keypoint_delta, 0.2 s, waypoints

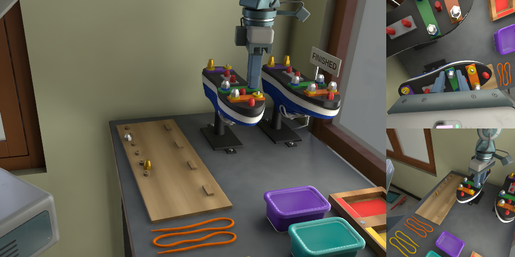R 141 276 812, 1 100 1, 0 1 -100, 27. Base. Camera 1229, 1 44 90, 100 -3 0

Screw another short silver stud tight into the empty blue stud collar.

R500499500478501495522500506 B500500500
